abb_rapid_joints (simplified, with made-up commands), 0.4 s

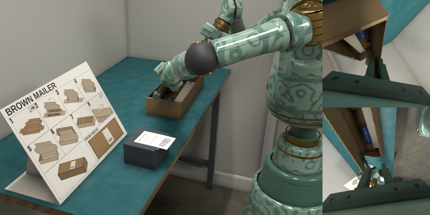R joints 48 22 -50 133 86 -130 27, 407 -38 236, 42 34 -84, -90 2 -44, 30. L joints 82 34 -109 90 -8 8 31, 539 13 147, 33 -84 -43, 75 -4 66, 9. Torso joints 351. Base. Camera 125 1339 688, 28 -86 -43, -95 -31 1
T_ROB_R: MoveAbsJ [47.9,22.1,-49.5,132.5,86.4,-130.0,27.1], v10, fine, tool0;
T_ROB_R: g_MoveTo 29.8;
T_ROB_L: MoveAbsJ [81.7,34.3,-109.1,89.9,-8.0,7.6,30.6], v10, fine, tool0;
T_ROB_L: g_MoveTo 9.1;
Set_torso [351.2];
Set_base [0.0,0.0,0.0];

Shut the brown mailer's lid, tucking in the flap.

T_ROB_R: MoveAbsJ [61.7,17.0,-44.9,105.8,109.4,-131.6,23.1], v300, fine, tool0;
T_ROB_R: g_MoveTo 33.8;
T_ROB_L: MoveAbsJ [75.8,36.1,-103.5,91.7,-10.6,4.0,26.2], v60, fine, tool0;
T_ROB_L: g_MoveTo 0.2;
